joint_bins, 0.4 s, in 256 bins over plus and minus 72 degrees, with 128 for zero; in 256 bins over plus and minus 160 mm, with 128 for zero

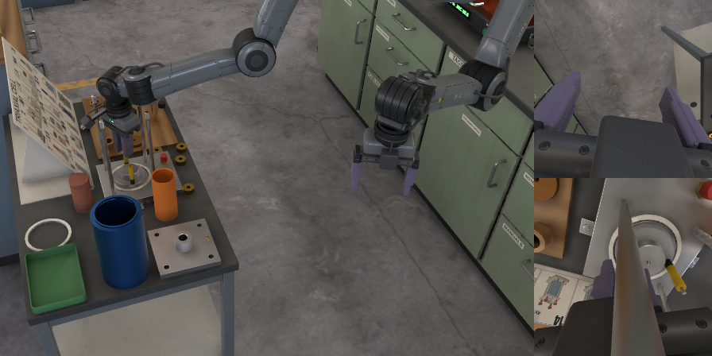R joints 10 15 75 64 31 -79 107, 161 -698 102, 0 0 -100, 54 84 0, 20. L joints 24 -12 -38 89 13 -115 28, 461 -55 338, 0 0 -100, 0 -100 0, 94. Torso joints 592. Base. Camera 1417 -209 1191, -74 -6 -67, -11 99 4

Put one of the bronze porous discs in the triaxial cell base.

116 129 113 155 141 99 129 54 128 128 128 128 128 128 128 255 128 128 128 128
